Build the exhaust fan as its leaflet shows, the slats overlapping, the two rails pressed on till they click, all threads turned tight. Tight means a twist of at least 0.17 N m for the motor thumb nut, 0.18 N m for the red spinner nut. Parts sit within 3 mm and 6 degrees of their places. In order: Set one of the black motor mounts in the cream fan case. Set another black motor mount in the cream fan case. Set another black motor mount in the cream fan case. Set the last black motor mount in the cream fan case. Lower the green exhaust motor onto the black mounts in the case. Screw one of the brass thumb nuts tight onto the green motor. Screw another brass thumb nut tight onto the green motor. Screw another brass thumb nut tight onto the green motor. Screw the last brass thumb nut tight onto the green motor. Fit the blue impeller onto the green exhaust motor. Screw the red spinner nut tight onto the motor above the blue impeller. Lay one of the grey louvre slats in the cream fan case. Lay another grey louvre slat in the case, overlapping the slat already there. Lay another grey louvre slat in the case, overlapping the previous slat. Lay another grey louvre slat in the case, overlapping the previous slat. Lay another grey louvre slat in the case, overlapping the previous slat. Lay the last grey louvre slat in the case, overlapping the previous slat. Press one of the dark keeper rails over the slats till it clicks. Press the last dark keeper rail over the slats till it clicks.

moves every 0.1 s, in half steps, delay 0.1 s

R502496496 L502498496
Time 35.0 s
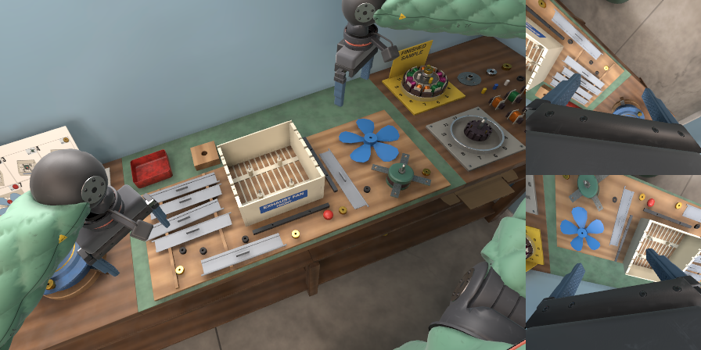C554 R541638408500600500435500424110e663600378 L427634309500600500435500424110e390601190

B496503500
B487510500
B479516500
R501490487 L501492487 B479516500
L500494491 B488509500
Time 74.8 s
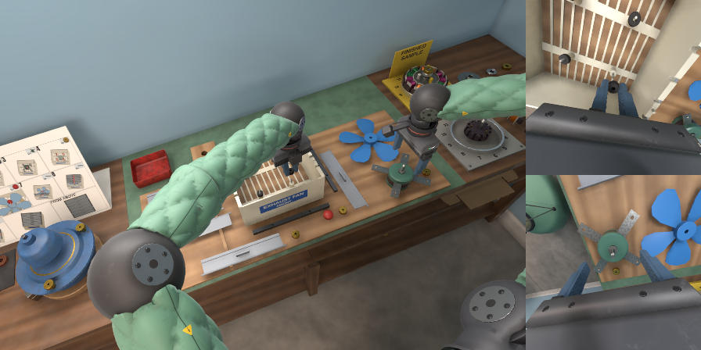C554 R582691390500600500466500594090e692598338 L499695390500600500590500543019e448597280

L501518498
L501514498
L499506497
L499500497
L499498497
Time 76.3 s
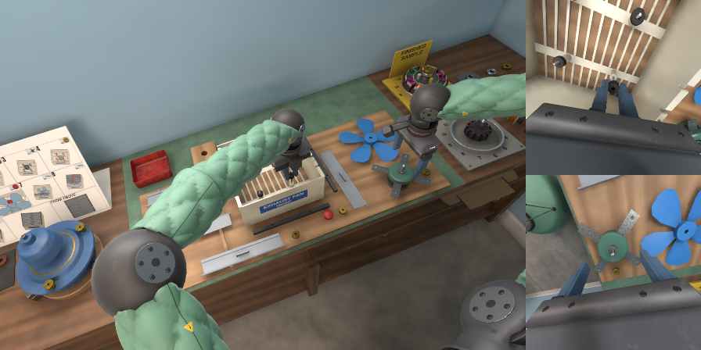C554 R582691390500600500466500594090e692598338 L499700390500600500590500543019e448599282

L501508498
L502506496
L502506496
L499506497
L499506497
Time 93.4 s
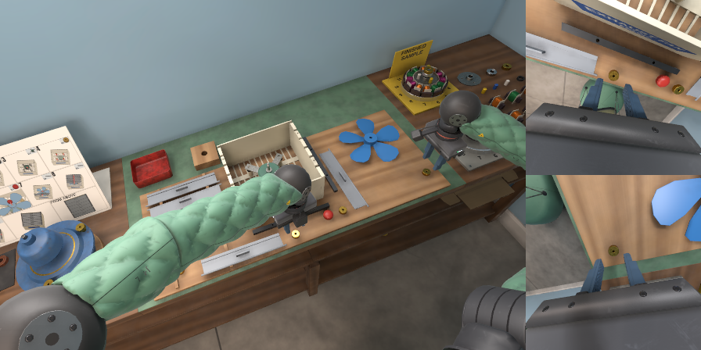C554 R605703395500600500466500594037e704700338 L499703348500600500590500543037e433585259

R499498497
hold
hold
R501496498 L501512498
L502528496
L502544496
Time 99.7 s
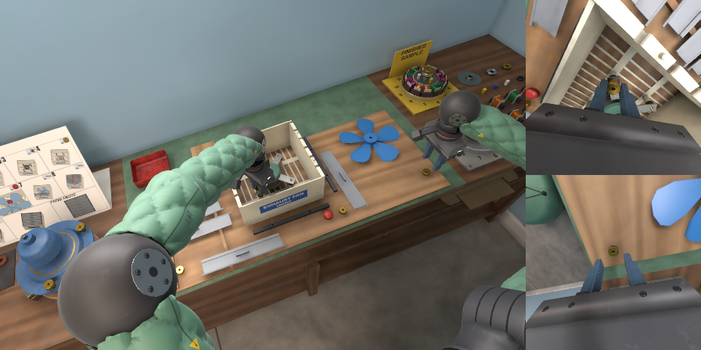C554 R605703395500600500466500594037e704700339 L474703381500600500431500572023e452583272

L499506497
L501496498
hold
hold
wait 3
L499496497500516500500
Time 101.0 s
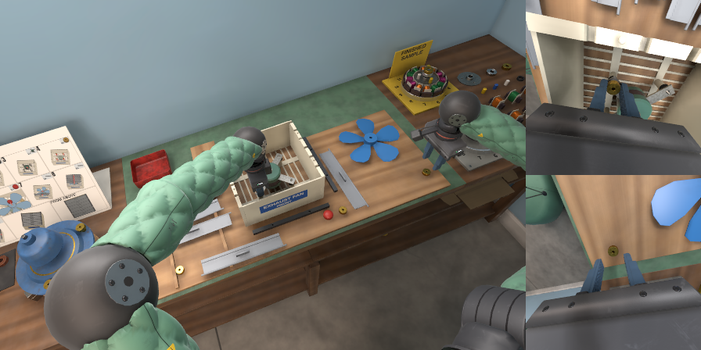C554 R605703395500600500466500594037e704700339 L474703381500600500482500598023e444589271

L501496498500608500500
L501496498501610498500
L501496498501610498500e464556507
L502496496500610500500
L502496496502610501500
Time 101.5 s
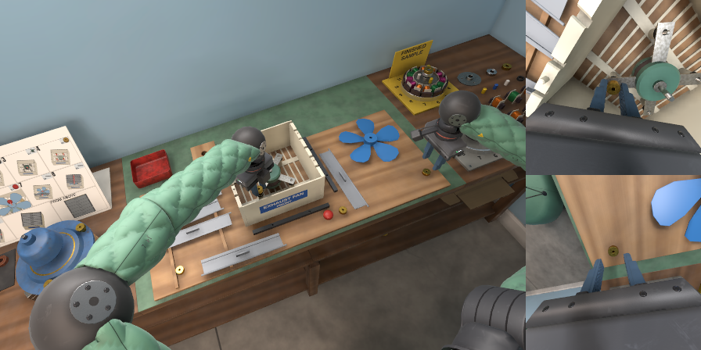C554 R605703395500600500466500594037e704700338 L474703381500600500575500567023e431601270

L501496498500608500500
L502496496500612500500
L501496498501608498500e482548510
L502496496500608500500
L502496496502610501500
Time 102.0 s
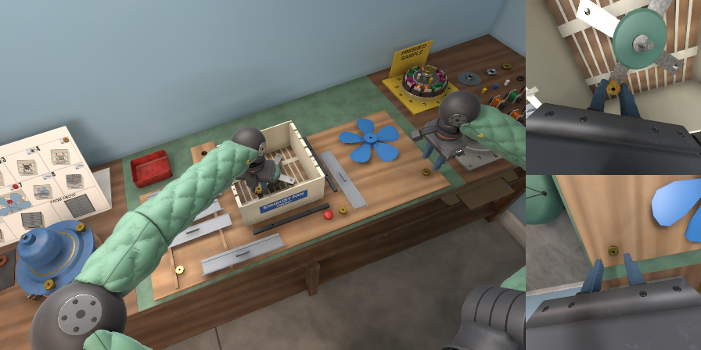C554 R605703395500600500466500594037e704700338 L474703381500600500596500472023e423613269

L502496496500612500500
L502496496500608500500
L502496496500610500500e491542509
L502496496500610500500
L502496496500608500500
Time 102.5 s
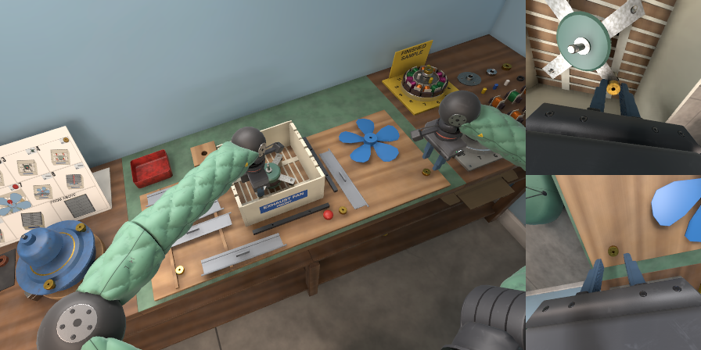C554 R605703395500600500466500594037e704700338 L474703381500600500525501403023e418623269

L502496496500608500500e497536512
L502496496500608500500
L502496496500610500500
L502496496500610500500e501530512
L502496496500610500500
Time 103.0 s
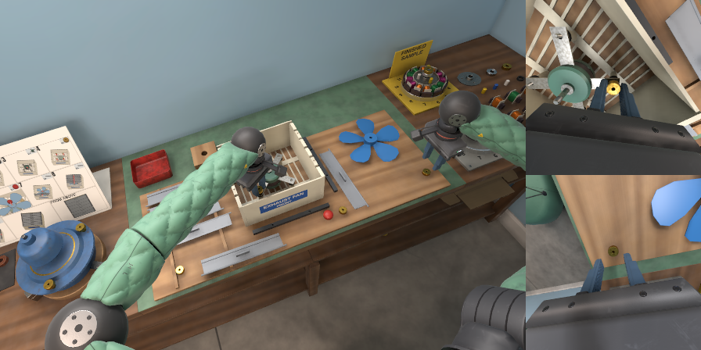C554 R605703395500600500466500594037e704700338 L474704381500600500431500428023e415631269

L502496496500610500500
L502496496500604500500
L502496496500564500500
L502496496500522500500
hold
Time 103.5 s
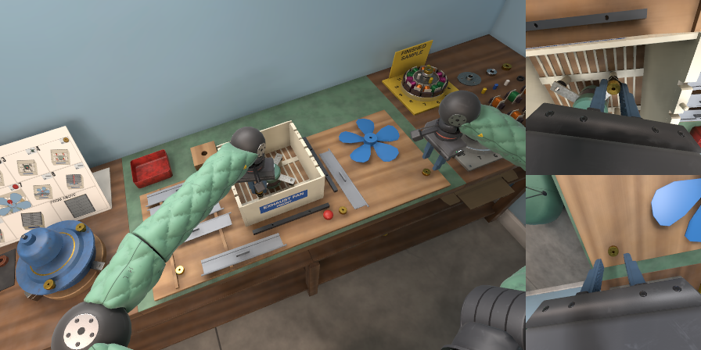C554 R605703395500600500466500594037e704700338 L474704381500600500400500499023e413637269

hold
L502496496500484500510
L502496496500464500508
L502496496500432500500e513486510
L499498497500404500500
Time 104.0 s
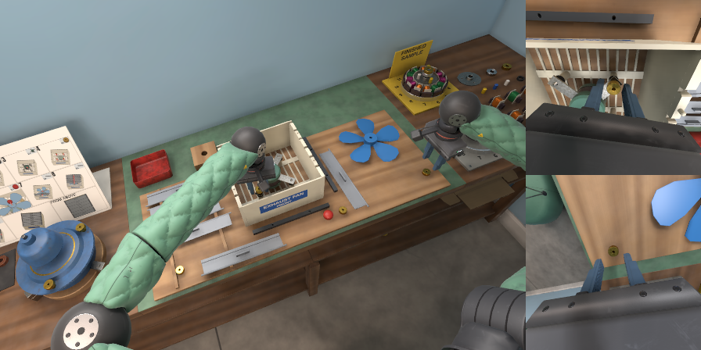C554 R605703395500600500466500594037e704700338 L474703380500600500402500481031e413637269

L499498497500392500500
L501498498500388500500
L501498498500390500500e516478509
L499496497501390498500
L499494497501388498500
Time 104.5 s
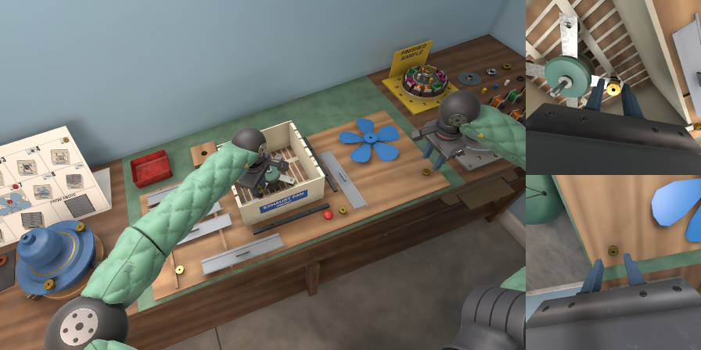C554 R605703395500600500466500594037e704700338 L474704381500600500465500406031e416630269

L501496498500390500500e519478511
L501496498500390500500
L502496496500388500500
L500496496500390500500e520474509
L501496498501392498500
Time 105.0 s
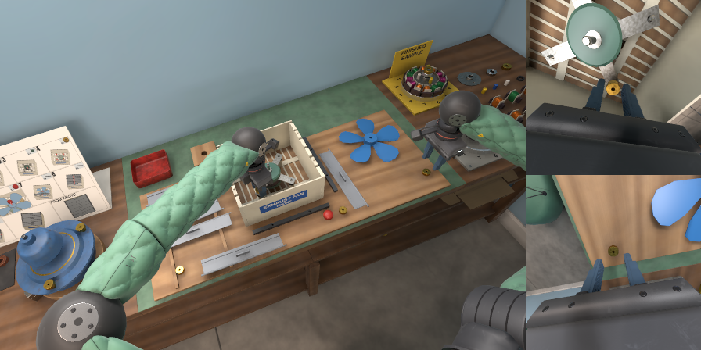C554 R605703395500600500466500594037e704700338 L474704381500600500563500422031e418622269

L499496497501388498500e525470512
L499498497500388500500
L499496497500388500500
L502496496500388500500
L501496498500388500500e535466514
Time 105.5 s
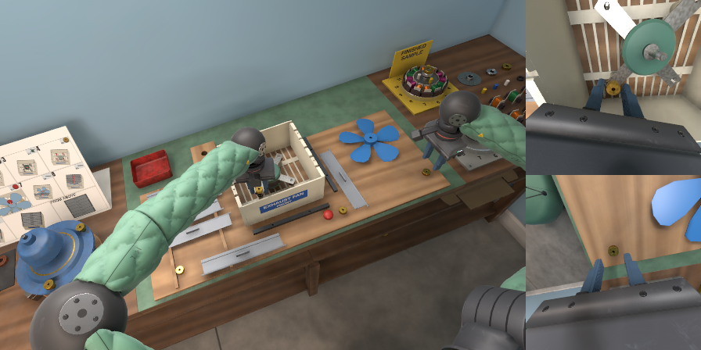C554 R605703395500600500466500594037e704700338 L474704381500600500599500515031e424612269

L501496498500390500500
L499496497500388500500
L500496496500388500500e542464515
L499496497500390500500
L501496498501390498500
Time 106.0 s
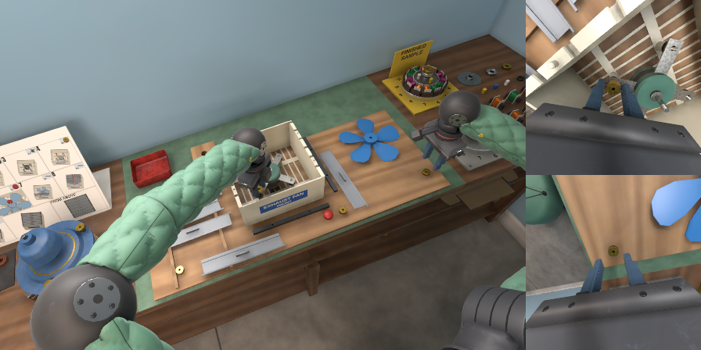C554 R605703395500600500466500594037e704700338 L474704381500600500536500593031e433600270

L502498496501390498500
L499496497500388500500e560462519
L501496498500388500500
L501496498500398500500
L500496496500436500500
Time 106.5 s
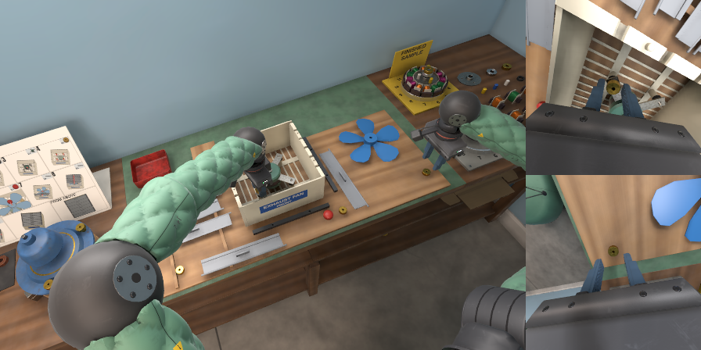C554 R605703395500600500466500594037e704700338 L474704381500600500438500579031e446587272

L499496497500478500500
hold
hold
L500496496500516500469
L502496496500538500500
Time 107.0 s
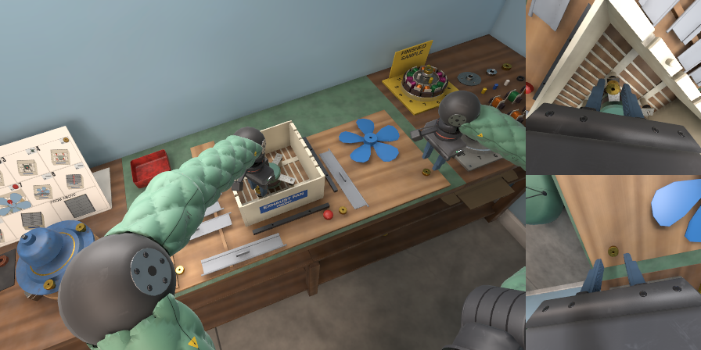C554 R605703395500600500466500594037e704700339 L474704381500600500425500567031e451584273

L502496496500568500500
L499498497500594500500
L501498498500610500500
L501498498502612501500
L501498498502612501500
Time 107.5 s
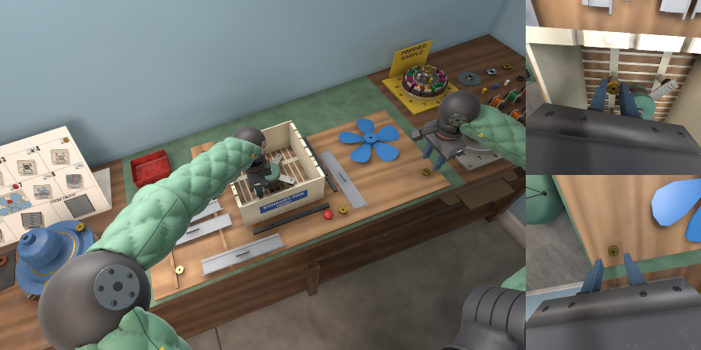C554 R605703395500600500466500594037e704700339 L474703381500600500493500600023e440592271

L501498498500612500500
L501498498501612498500e464556506
L502498496501610498500
L502498496500610500500
L501498498500612500500
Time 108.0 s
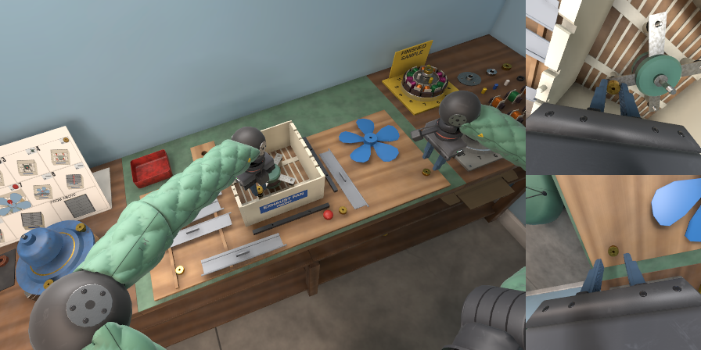C554 R605703395500600500466500594037e704700338 L474703381500600500583500556023e429604270

L502498496500612500500
L502498496500612500500e481552509
L502498496500612500500
L502498496500612500500
L502498496500610500500e487544509
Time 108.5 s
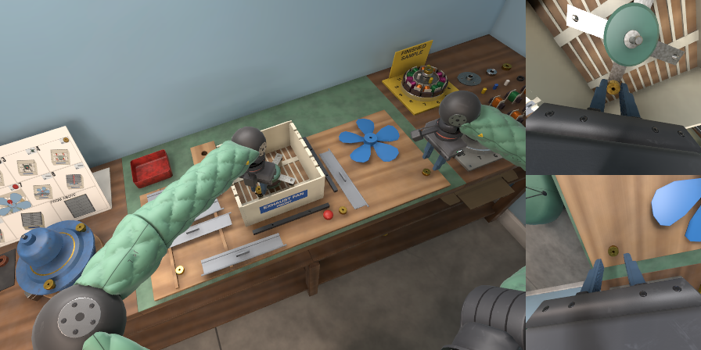C554 R605703395500600500466500594037e704701338 L474703381500600500590500456023e421616269

L502498496500610500500
L501498498500610500500
L501498498500614500500e493544510
L501498498500612500500
L501498498500610500500
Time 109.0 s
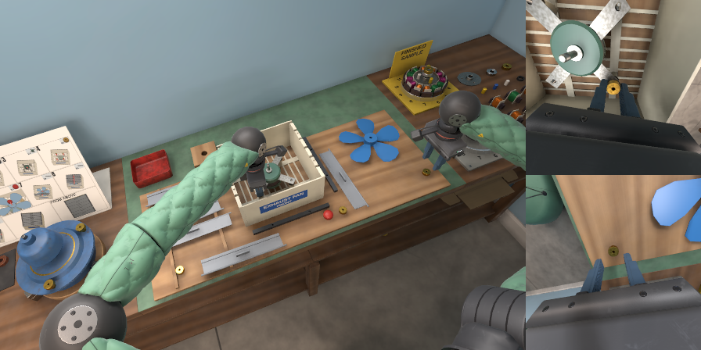C554 R605703395500600500466500594037e704700338 L474703381500600500507500400023e417625269

L501498498500610500500e498534510
L501498498500610500500
L502498496500612500500
L501498498500612500500
L501498498500610500500e502526510
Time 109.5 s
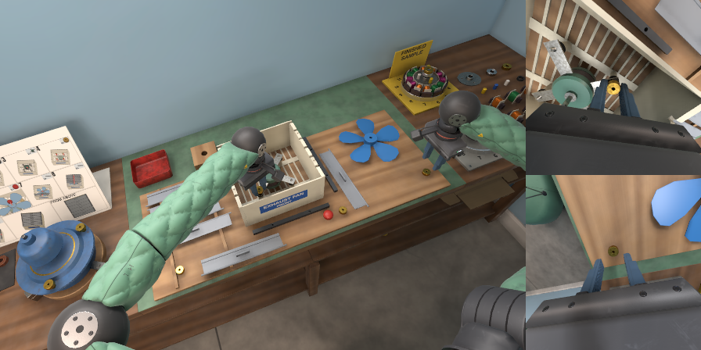C554 R605703395500600500466500594037e704700338 L474703381500600500417500444023e414633269

L501498498500602500500
L501498498500564500500
hold
hold
hold
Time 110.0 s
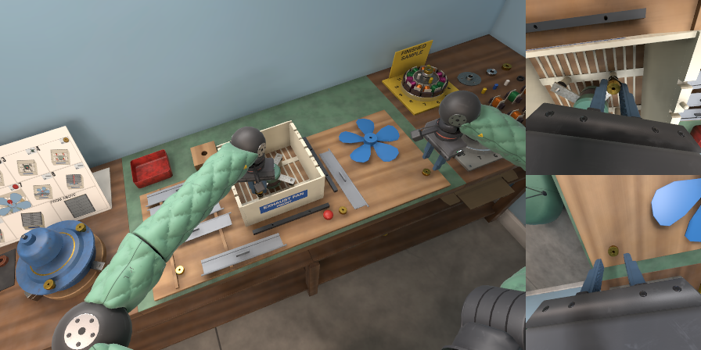C554 R605703395500600500466500594037e704700338 L474703381500600500400500500023e413637270

L501498498500484500510
L501498498500464500509
L501498498500432500500
L501498498500404500500
L500498496500392500500e512480508
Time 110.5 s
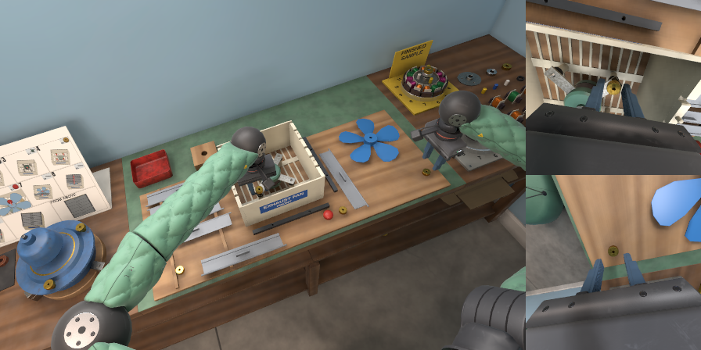C554 R605703395500600500466500594037e704700338 L474704381500600500407500463032e414636270

L500496496500390500500
L500494496500388500500
L501498498501390498500e514482509
L501496498501388498500
L501496498500388500500
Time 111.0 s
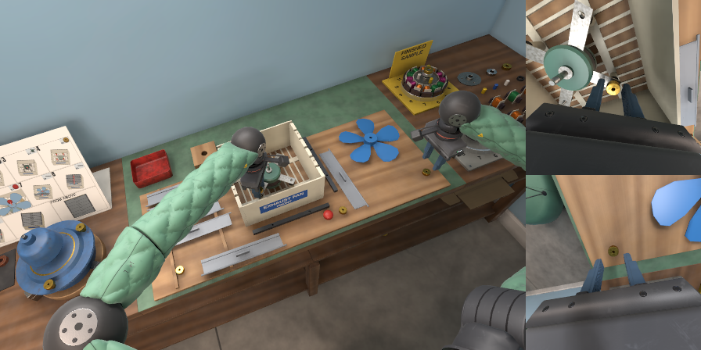C554 R605703395500600500466500594037e704700338 L474704381501600500484500401032e416629269

L502496496500388500500
L499496497500388500500e520474509
L499496497500388500500
L501496498500390500500
L502498496500390500500e524472511
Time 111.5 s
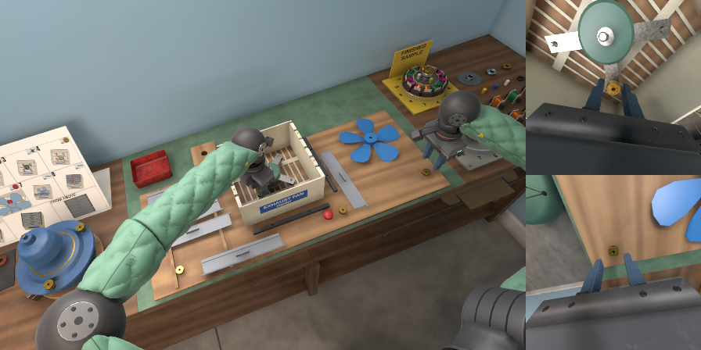C554 R605703395500600500466500594037e704700338 L474704381500600500577500436032e419621269

L499496497500388500500
L499496497500388500500
L501496498501388498500e530468512
L502496496500390500500
L500496496500390500500
